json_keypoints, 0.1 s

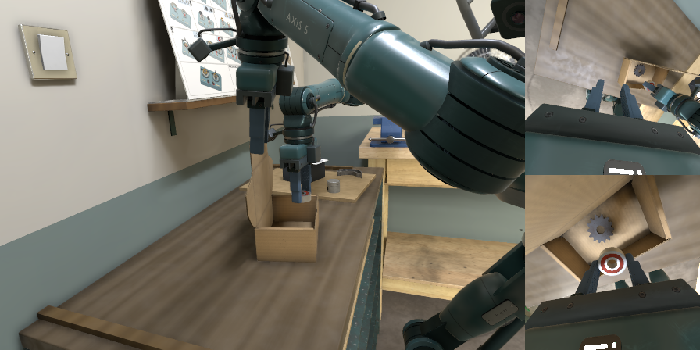R 471 -10 917, -1 -1 -100, -28 -96 2, 46. L 502 226 1083, 15 -24 -96, 4 -97 25, 31. Base. Camera 374 729 1165, 24 -94 -26, -97 -23 -7
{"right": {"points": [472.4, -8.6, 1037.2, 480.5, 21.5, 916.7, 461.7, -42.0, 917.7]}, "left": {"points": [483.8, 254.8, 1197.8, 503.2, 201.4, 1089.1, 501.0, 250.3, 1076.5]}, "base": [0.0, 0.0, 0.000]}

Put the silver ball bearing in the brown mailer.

{"right": {"points": [469.8, 32.0, 1015.2, 475.8, 51.8, 895.0, 463.1, 10.3, 895.4]}, "left": {"points": [483.5, 254.8, 1198.1, 502.9, 201.3, 1089.4, 500.8, 250.2, 1076.8]}}
